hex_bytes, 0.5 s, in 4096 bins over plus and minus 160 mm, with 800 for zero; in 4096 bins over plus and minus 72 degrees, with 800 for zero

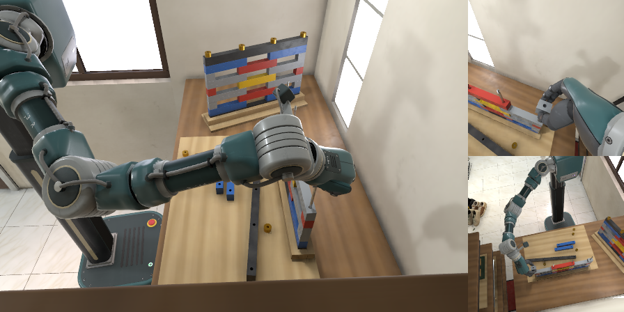R 160 444 398, -1 91 42, 100 -1 4, 17, tips 15 29 124, 23 62 125, 6 61 125, -10 43 56, -22 42 51. Base. Camera 743, -1 70 72, 100 2 0

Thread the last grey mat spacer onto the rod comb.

7E97FD833800800800F8F800800800800800800800800800800800800800800800800800800
